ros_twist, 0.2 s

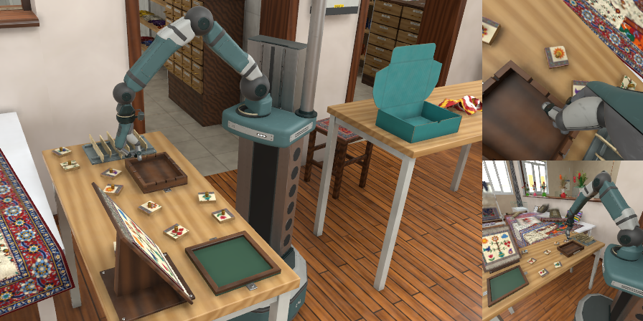R 466 -225 79, -53 28 -80, 71 -38 -60, 0, tips 51 52 114, 20 43 117, 5 41 112. Base. Camera 1529 931 864, -74 -49 -46, -57 82 5

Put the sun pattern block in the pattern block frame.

twist: {linear: {x: 0.000, y: 0.000, z: 0.000}, angular: {x: 0.00, y: 0.00, z: 0.00}}
gripper: {position: 0.000}
thumb: {thumb_x: 0.000, thumb_y: 0.000, thumb_z: 0.000}
index: {index_x: 0.000, index_y: 0.000, index_z: 0.000}
middle: {middle_x: 0.000, middle_y: 0.000, middle_z: 0.000}
cmd_vel: {linear: {x: 0.264, y: 0.000}, angular: {z: 0.00}}
